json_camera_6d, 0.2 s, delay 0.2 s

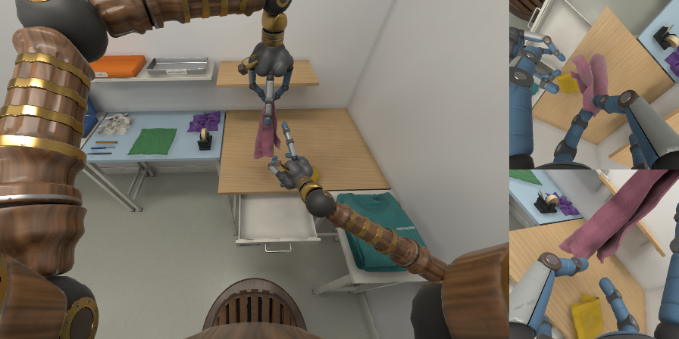R 114 -51 779, -28 -53 80, 96 -21 20, 33, tips 0 -26 178, 145 0 159, 0 26 178, -141 0 162. L 49 -254 665, 0 54 84, -100 -5 4, 0, tips 0 11 176, 116 0 177, 2 -9 175, -115 0 177. Base. Head 0 52. Camera 1658, 0 -61 -79
{"right": {"position": [0.114, -0.051, 0.779], "rotation": [-0.064, -0.818, -0.571, 0.958, -0.211, 0.195], "gripper": 0.033, "thumb": [0.000, -0.026, 0.178], "index": [0.145, 0.000, 0.159], "middle": [0.000, 0.026, 0.178], "ring": [-0.141, 0.000, 0.162]}, "left": {"position": [0.049, -0.254, 0.665], "rotation": [-0.061, 0.842, -0.535, -0.998, -0.050, 0.035], "gripper": 0.000, "thumb": [0.000, 0.011, 0.176], "index": [0.116, 0.000, 0.177], "middle": [0.002, -0.009, 0.175], "ring": [-0.115, 0.000, 0.177]}, "base": [0.000, 0.000, 0.000], "head": [-0.001, 0.909]}

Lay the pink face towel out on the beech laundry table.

{"right": {"position": [0.121, -0.078, 0.792], "rotation": [-0.120, -0.806, -0.580, 0.918, -0.312, 0.244], "gripper": 0.035, "thumb": [0.000, -0.027, 0.178], "index": [0.146, 0.000, 0.158], "middle": [0.000, 0.027, 0.179], "ring": [-0.146, 0.000, 0.158]}, "left": {"position": [0.049, -0.254, 0.666], "rotation": [-0.061, 0.842, -0.535, -0.998, -0.049, 0.035], "gripper": 0.001, "thumb": [0.000, -0.010, 0.161], "index": [0.116, 0.000, 0.177], "middle": [0.000, 0.021, 0.152], "ring": [-0.115, 0.000, 0.177]}, "base": [0.000, 0.000, 0.000], "head": [0.000, 0.909]}
